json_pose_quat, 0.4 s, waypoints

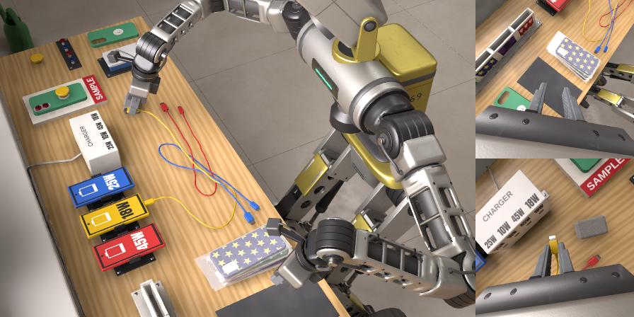R 480 -343 833, 31 -15 -94, -43 -90 0, 15. L 364 332 924, 23 -41 -88, -87 -50 0, 32. Base. Camera 676 941 1965, -24 -64 -73, -92 38 -3
{"right": {"position": [0.480, -0.343, 0.833], "rotation": [0.040, 0.960, -0.218, 0.171], "gripper": 0.015}, "left": {"position": [0.364, 0.332, 0.924], "rotation": [0.124, 0.839, -0.486, 0.210], "gripper": 0.032}, "base": [0.000, 0.000, 0.000]}

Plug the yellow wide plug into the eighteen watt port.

{"right": {"position": [0.477, -0.372, 0.816], "rotation": [0.006, 0.984, -0.030, 0.175], "gripper": 0.000}}
